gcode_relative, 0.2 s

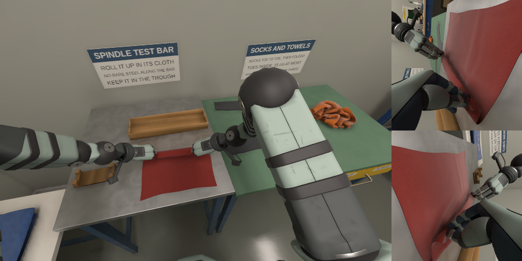R 519 -102 896, 49 2 -87, -6 100 0, 0, tips 13 35 103, 17 46 105, 3 44 105, -10 40 102. L 537 102 895, 50 -1 -86, 2 100 -1, 0, tips 12 -36 106, 18 -45 106, 3 -42 105, -11 -38 102. Base. Camera 133 -14 1462, 66 -12 -74, -18 -98 0

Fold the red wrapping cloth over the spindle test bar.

T1 G91 G1 X-0.4 Y-2.3 Z0.4 A0.0 B0.0 C0.0 S1.1
T1 M100 (thumb) -0.5 -7.6 1.2
T1 M100 (index) 0.3 6.8 0.3
T1 M100 (middle) -0.1 5.9 0.7
T1 M100 (ring) -1.0 8.1 0.0
T2 G91 G1 X-0.6 Y1.5 Z0.2
T2 M100 (thumb) -1.2 14.0 4.7
T2 M100 (index) 1.3 -10.0 3.9
T2 M100 (middle) -0.5 -8.6 2.5
T2 M100 (ring) -1.0 -7.2 1.0
